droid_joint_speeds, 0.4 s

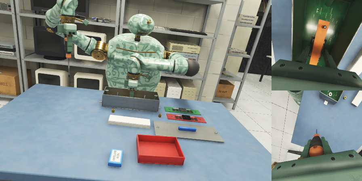R joints 162 61 -113 102 -115 144 -142, 430 -343 275, 1 0 -100, 80 60 1, 31. L joints 110 14 -91 108 130 -108 39, 426 -2 37, -1 0 -100, 100 0 -1, 46. Torso joints 205. Base. Camera 1380 -23 463, -93 4 -36, 0 99 12

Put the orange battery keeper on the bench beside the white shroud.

[0.00, 0.00, 0.00, 0.00, 0.00, 0.00, 0.00, 1.00, -0.02, 0.02, 0.01, 0.02, -0.03, 0.02, 0.00, 0.80, 0.000, 0.000, 0.000, 0.000]
